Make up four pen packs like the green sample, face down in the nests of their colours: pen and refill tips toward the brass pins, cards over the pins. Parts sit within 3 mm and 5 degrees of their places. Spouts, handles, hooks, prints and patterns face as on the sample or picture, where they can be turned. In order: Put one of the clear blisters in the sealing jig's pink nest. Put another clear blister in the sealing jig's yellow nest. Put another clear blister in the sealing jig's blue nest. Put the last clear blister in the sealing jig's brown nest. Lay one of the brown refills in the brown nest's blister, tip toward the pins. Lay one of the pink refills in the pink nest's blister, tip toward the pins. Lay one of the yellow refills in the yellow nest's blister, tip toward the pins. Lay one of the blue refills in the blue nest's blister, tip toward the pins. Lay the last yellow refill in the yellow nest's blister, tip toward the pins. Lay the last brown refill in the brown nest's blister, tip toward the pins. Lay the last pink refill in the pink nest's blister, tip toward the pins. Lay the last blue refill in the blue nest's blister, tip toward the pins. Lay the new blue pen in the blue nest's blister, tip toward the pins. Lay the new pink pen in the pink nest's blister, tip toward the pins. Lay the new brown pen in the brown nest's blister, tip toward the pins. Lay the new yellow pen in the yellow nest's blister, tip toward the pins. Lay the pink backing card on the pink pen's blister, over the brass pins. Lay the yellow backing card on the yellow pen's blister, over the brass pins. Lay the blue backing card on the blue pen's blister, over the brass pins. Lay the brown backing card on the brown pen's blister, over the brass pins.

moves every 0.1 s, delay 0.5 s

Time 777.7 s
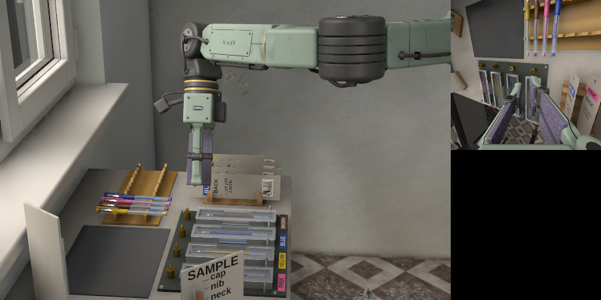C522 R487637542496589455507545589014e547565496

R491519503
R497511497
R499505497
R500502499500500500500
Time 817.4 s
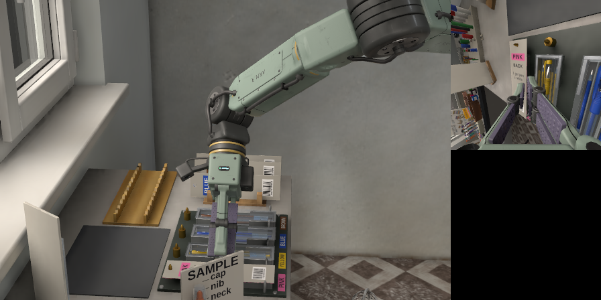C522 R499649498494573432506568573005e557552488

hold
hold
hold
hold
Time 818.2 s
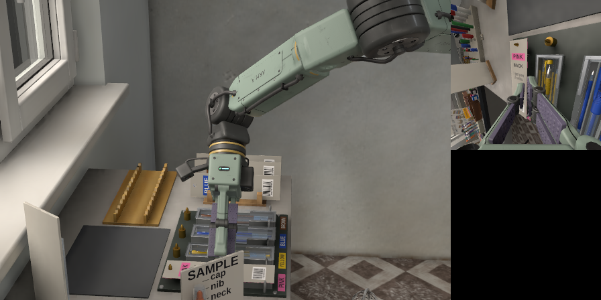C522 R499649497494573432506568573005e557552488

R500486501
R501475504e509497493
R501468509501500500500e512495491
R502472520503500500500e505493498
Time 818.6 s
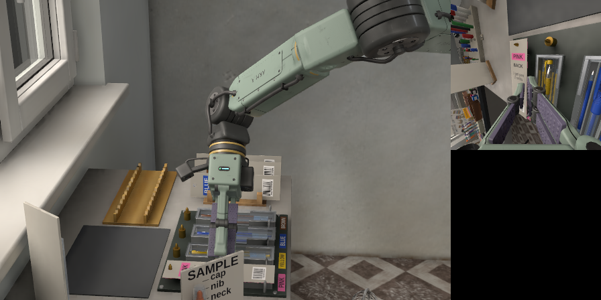C522 R499649497494573432506568573005e557552488

R502480533505500499500
R503490546507500499500
R504497551507500499500
R505501553507500499500
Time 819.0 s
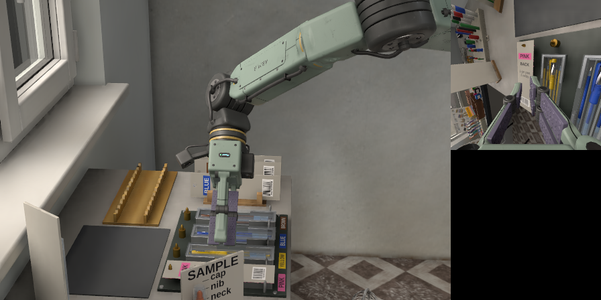C522 R500641499494573432506568573014e559550487

R505501553508500499500
R505501554508499500500e482501520
R505501553508499500500
R504500555508500499500
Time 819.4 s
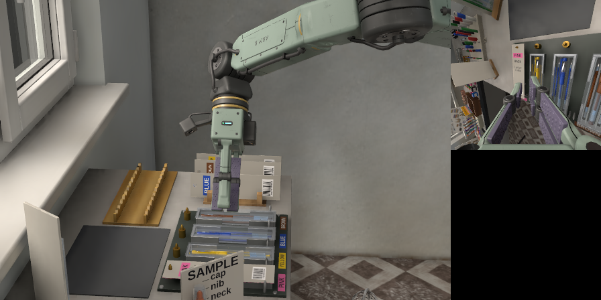C522 R501634514494579438507562578014e558548488

R504500554508500499500
R504500554508500499500
R505501554509500499500
R505501554509500499500
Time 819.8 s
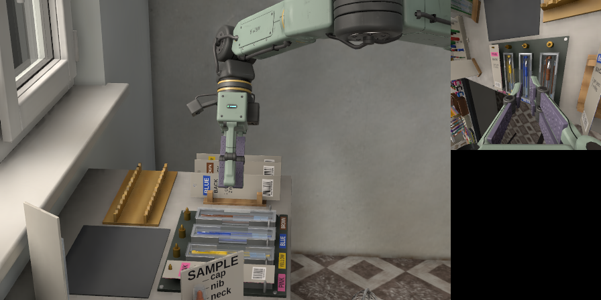C522 R503634536495585447507553584014e551550495

R504501551508500500500
R504502544507500500500
R503503536505500500500
R502506522503500499500
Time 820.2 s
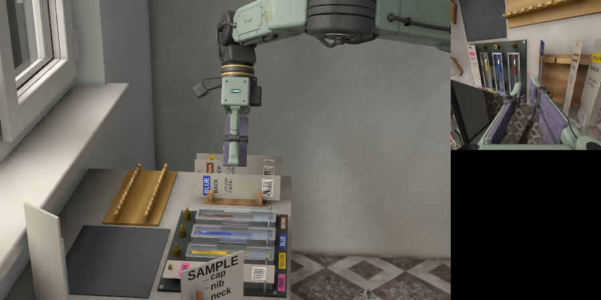C522 R505634559497590457508543590014e543552505

R501508511502500500500
R500506503
hold
hold
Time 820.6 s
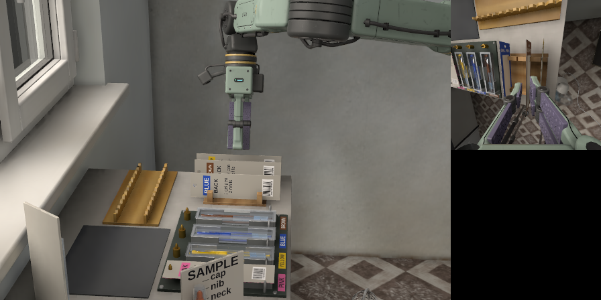C522 R507635579497594467508534594014e537556515

hold
hold
hold
hold
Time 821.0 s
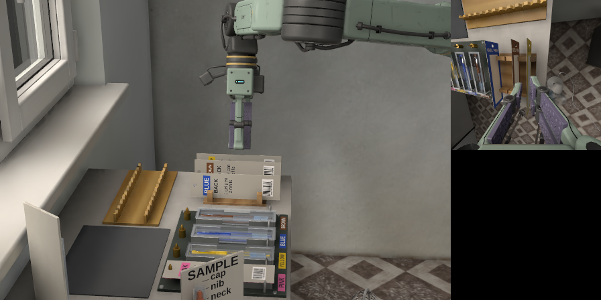C522 R508637583497595469508531595014e535558519

R500501499502500499500
R500502498505500499500
R500504497509500499500
R500505497511500499500
R500506497510500499500
R500506498508500500500
R500506499506500500500
R499505500505500500500
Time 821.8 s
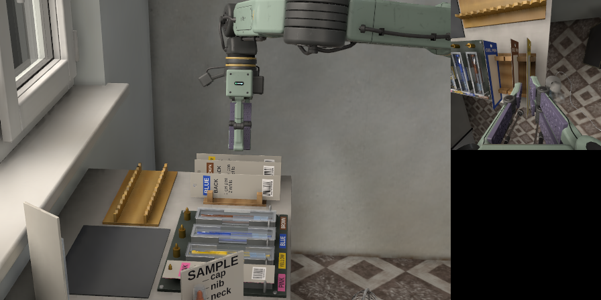C522 R508638583498596473508527596014e536559516

R499504500
R500502500
hold
R500500500500500499486
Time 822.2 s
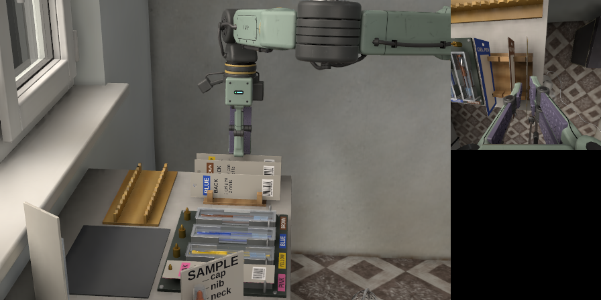C522 R508640582499599486509514599014e539562508

hold
R500500500500500500500
hold
R500499500
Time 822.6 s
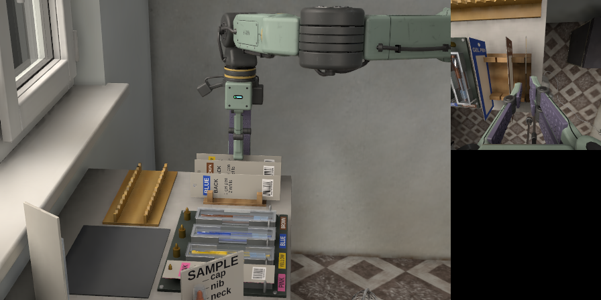C522 R507642582499599489509511599014e540564506

R500493501
R500484502
R500470503e501489501
R501461503
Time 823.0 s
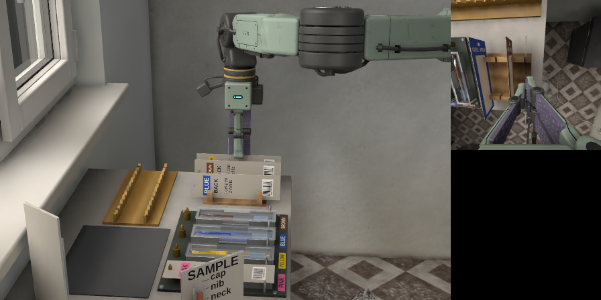C522 R507642582500599489509511599001e540564506

R500461501499500500500
R500470496496500500500
R498486485492500500500
R497500473488500501500
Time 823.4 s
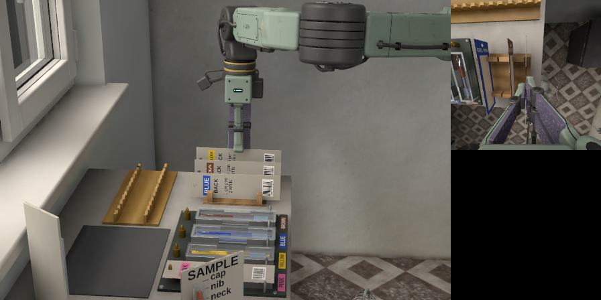C522 R507637582499599490509510599001e540562506

R496510462484500501500
R496513455481500501500
R496514454480500502500
R496514452479500502500
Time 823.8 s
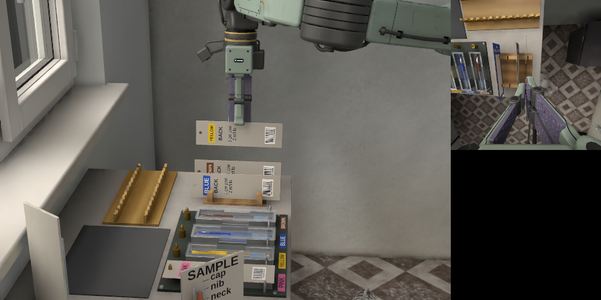C522 R507623582499599486509514599000e542555506

R496514452479500502500
R496514454479500502500
R496514454479500502500
R496514454480500502500
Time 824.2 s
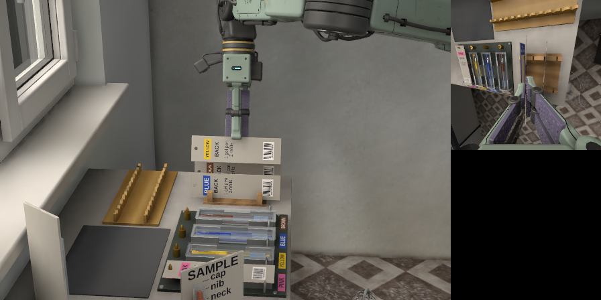C522 R506627566497593464508536593000e542551507

R496514454480500502500
R496513453479501501500e495511503
R496513455480501501500
R497513458482500502500
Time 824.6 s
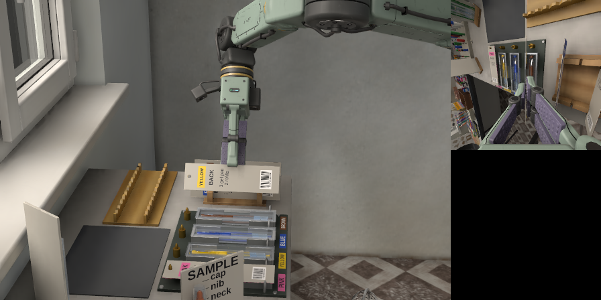C522 R504633546495578438507562578000e542549508

R497513465484500502500
R498514473488500501500
R499514485493501500500
R500512495
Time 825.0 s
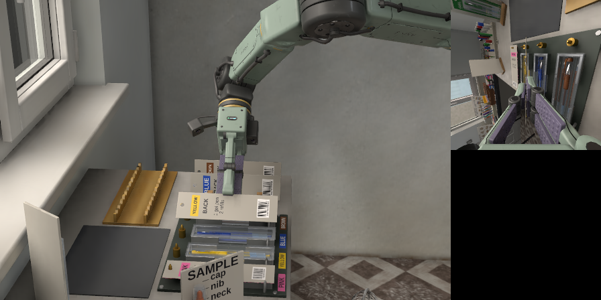C522 R502638526493557418505582556000e540551510

R499508500
hold
R500501500
hold
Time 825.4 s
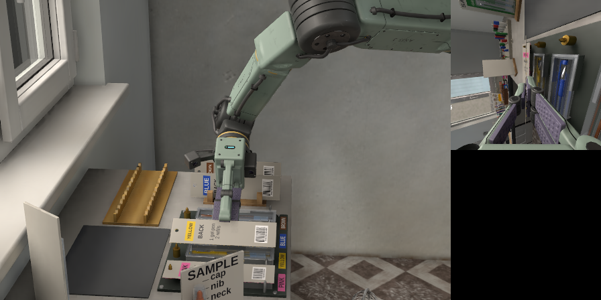C522 R501644512493538408503592538000e538557512

hold
hold
hold
R501502499500499501500
R501504499
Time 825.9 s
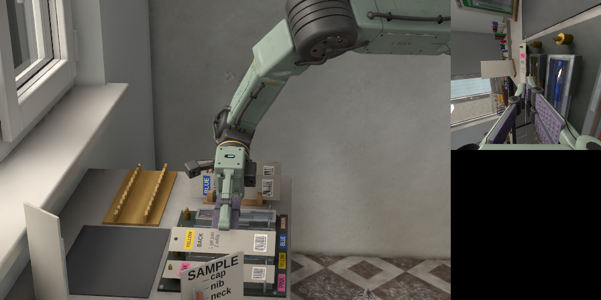C522 R501646512492538408504593537000e537560513

R501505499
R500504500
R500503501
hold
R500501500
R500500500500500500509
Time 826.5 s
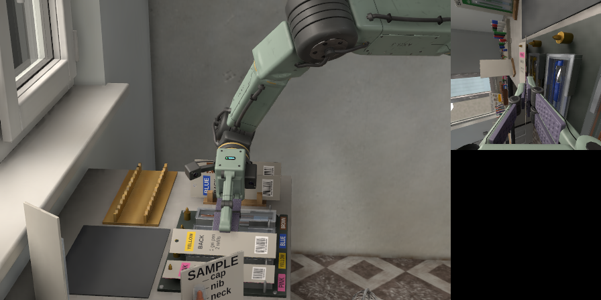C522 R501647512492537408503593537000e537560512

R500500500
R500500500
R500501499504500500500
R500502499510500499500
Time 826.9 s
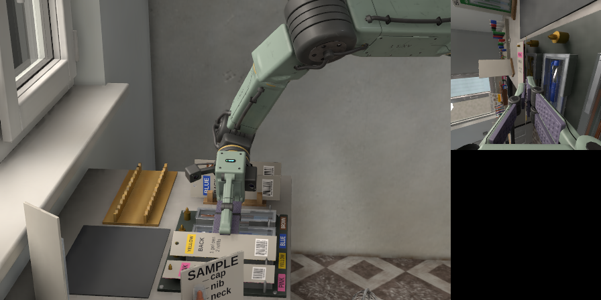C522 R501649512492537408503593537000e537561513

R500502499514500499500
R500503499516500499500
R500502499517500499500
R500502499517500499500
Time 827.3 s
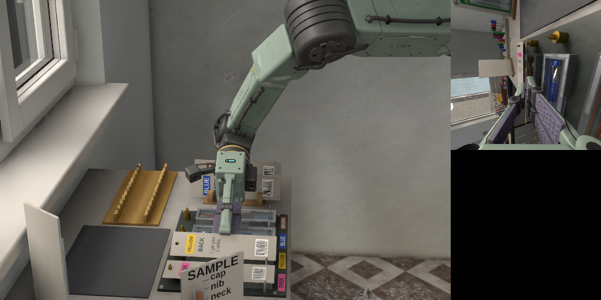C522 R501649512492538408503593538001e537561513

R500501501516500499500
R499500503514500499500
R500498506509500499500
R501497507
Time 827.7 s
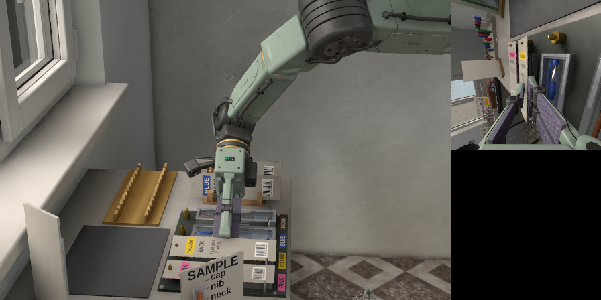C522 R501650511493556417504583556005e541557506

R501497505
hold
hold
hold
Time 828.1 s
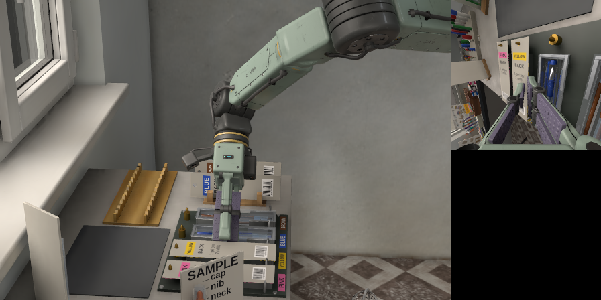C522 R501650512494572431505569572005e549553497

hold
R500494500500500500509
R500485501
R500473504501500500500
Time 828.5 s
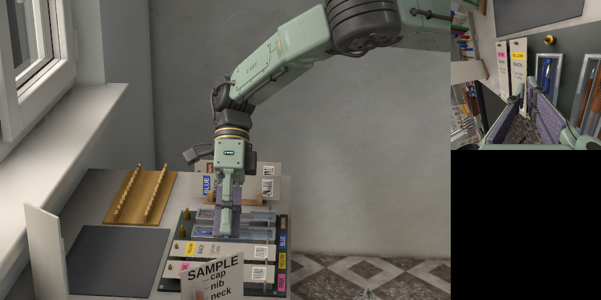C522 R501649514494573432506568573005e549552496

R501467511503500500500
R502471526507500499500
R503482540511500499500
R504493550514500499500
